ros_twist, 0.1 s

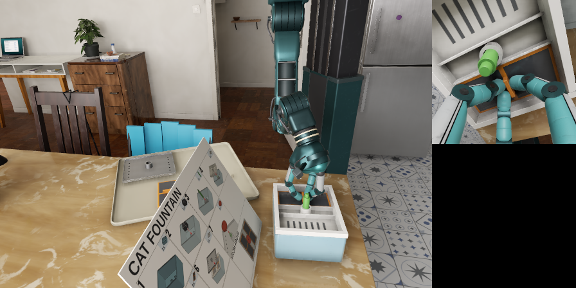R 226 422 90, 0 1 -100, 18 -98 -1, 7, tips 0 -7 152, 15 9 152, -10 6 149. Base. Camera 614 988 592, -22 -86 -46, -96 28 -6

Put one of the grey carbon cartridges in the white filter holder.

twist: {linear: {x: 0.000, y: 0.000, z: 0.000}, angular: {x: 0.00, y: 0.00, z: 0.00}}
gripper: {position: 0.022}
thumb: {thumb_x: 0.000, thumb_y: -0.097, thumb_z: -0.001}
index: {index_x: 0.033, index_y: 0.022, index_z: -0.001}
middle: {middle_x: -0.036, middle_y: 0.023, middle_z: 0.019}
cmd_vel: {linear: {x: 0.000, y: 0.000}, angular: {z: 0.00}}
